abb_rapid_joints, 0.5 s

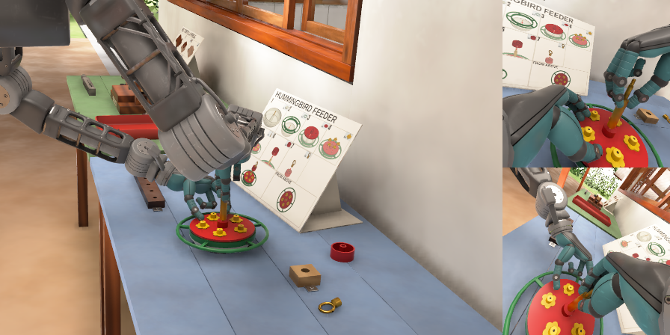R joints 22 38 -57 101 52 -46 -20, 427 -70 119, 1 2 -100, 42 91 3, 7, tips 14 36 124, 23 58 125, 6 58 125, -10 43 56. L joints -2 15 -36 80 76 -14 -11, 430 -18 53, 2 -78 -63, -99 5 -10, 51, tips 19 -14 124, 24 -80 125, 9 -80 124, -10 -40 66. Torso joints 551. Base. Camera -280 -1199 640, 54 78 -32, 83 -55 6
T_ROB_R: MoveAbsJ [22.2,38.2,-56.9,101.0,51.9,-45.6,-20.3], vmax, fine, tool0;
T_ROB_R: g_MoveTo 7.2;
T_ROB_R: Set_thumb [14.0,35.9,124.4];
T_ROB_R: Set_index [23.3,57.8,125.1];
T_ROB_R: Set_middle [6.1,58.4,125.4];
T_ROB_R: Set_ring [-9.8,42.6,55.8];
T_ROB_L: MoveAbsJ [-2.3,15.3,-35.7,79.7,76.2,-14.0,-10.5], vmax, fine, tool0;
T_ROB_L: g_MoveTo 50.7;
T_ROB_L: Set_thumb [19.0,-14.3,124.4];
T_ROB_L: Set_index [23.8,-80.3,125.1];
T_ROB_L: Set_middle [9.0,-79.7,124.4];
T_ROB_L: Set_ring [-10.1,-40.3,65.9];
Set_torso [551.5];
Set_base [0.0,0.0,0.0];

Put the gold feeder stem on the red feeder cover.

T_ROB_R: MoveAbsJ [9.0,19.9,-43.6,104.1,4.1,-76.4,40.7], vmax, fine, tool0;
T_ROB_R: g_MoveTo 0.0;
T_ROB_R: Set_thumb [15.1,51.5,119.2];
T_ROB_R: Set_index [21.8,50.7,122.6];
T_ROB_R: Set_middle [5.7,50.7,121.5];
T_ROB_R: Set_ring [-9.8,41.7,56.4];
T_ROB_L: MoveAbsJ [-2.4,15.0,-35.8,78.5,75.3,-13.9,-10.2], vmax, fine, tool0;
T_ROB_L: g_MoveTo 55.5;
T_ROB_L: Set_thumb [5.8,-11.1,123.2];
T_ROB_L: Set_index [23.8,-80.7,125.1];
T_ROB_L: Set_middle [1.9,-82.6,126.6];
T_ROB_L: Set_ring [-10.1,-40.8,65.6];
Set_torso [550.4];
Set_base [0.0,0.1,0.0];
